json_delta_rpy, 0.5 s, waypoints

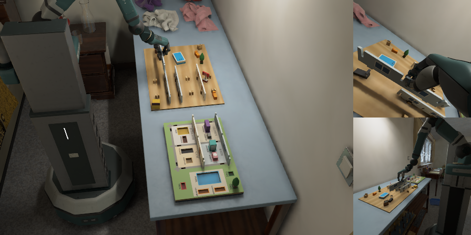R 199 -505 152, 17 -4 -98, 1 -100 4, 1, tips 15 39 124, 24 55 126, 6 55 125. Base. Camera -1293 -394 1214, 69 -9 -72, -12 -99 0

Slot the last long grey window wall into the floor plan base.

{"arm": {"position": {"x": 0.1, "y": -0.1, "z": 0.1}, "rotation": {"roll": 0.0, "pitch": -0.1, "yaw": 0.1}, "thumb": {"thumb_x": 2.3, "thumb_y": 19.7, "thumb_z": -7.8}, "index": {"index_x": -1.7, "index_y": -10.4, "index_z": -3.9}, "middle": {"middle_x": -0.6, "middle_y": -9.1, "middle_z": -4.5}}, "base": {"forward": -108.3, "left": 0.0, "turn_left": 0.0}}
